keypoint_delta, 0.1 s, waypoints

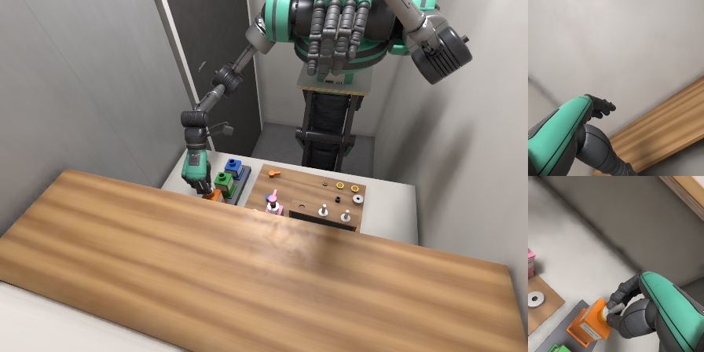R -234 680 496, 3 100 -5, -12 -5 -99, 2, tips 14 37 124, 23 55 125, 6 53 124, -10 42 59, -22 40 54. L 73 230 396, -14 87 -48, 24 50 83, 96, tips 15 12 123, 21 -106 124, 4 -106 125, -13 -107 122, -28 -104 102. Base. Camera 855, -6 78 62, 100 8 0

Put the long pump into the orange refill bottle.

R499513500501499499502500508t501505499i500499500m500500500r500500500l500500500 L498501497500499502499501501t500500500 B500500500
